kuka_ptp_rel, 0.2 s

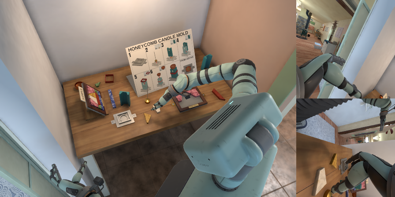R joints 24 81 -58 95 -39 28 40, 420 -370 80, 54 1 -84, 8 99 7, 49, tips 13 -3 104, 12 81 106, 5 37 62. L joints 4 22 -13 143 15 -73 121, 432 170 328, 71 -65 -28, -70 -71 -12, 81, tips 13 10 103, 18 -89 104, 3 -89 105. Torso joints 387. Base. Camera 47 262 1077, 35 -51 -79, -82 -57 0

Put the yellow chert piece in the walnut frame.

R: PTP_REL {A1 5.75, A2 -4.57, A3 -2.83, A4 -3.62, A5 -8.76, A6 8.39, A7 -1.72}
L: PTP_REL {A1 -0.07, A2 0.02, A3 -0.03, A4 -0.06, A5 -0.09, A6 0.16, A7 -0.01}
